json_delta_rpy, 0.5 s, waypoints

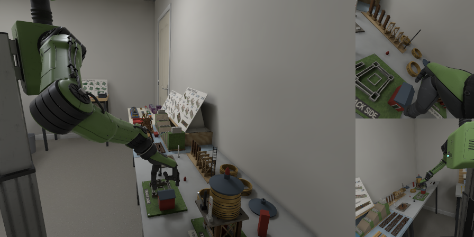R 290 -436 99, -7 -17 -98, 90 -44 1, 47, tips 15 5 124, 15 89 126, 6 43 74, -10 40 66. Base. Camera -122 -919 524, 67 70 -26, 73 -68 3

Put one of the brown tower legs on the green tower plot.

{"arm": {"position": {"x": 24.8, "y": -15.5, "z": 6.9}, "rotation": {"roll": -0.9, "pitch": -2.9, "yaw": -4.2}, "grip": 0.31, "thumb": {"thumb_x": 0.0, "thumb_y": 11.9, "thumb_z": 0.0}, "index": {"index_x": 0.0, "index_y": -12.1, "index_z": 0.0}, "middle": {"middle_x": 0.0, "middle_y": 0.2, "middle_z": -0.3}, "ring": {"ring_x": 0.0, "ring_y": -0.1, "ring_z": -0.6}}}
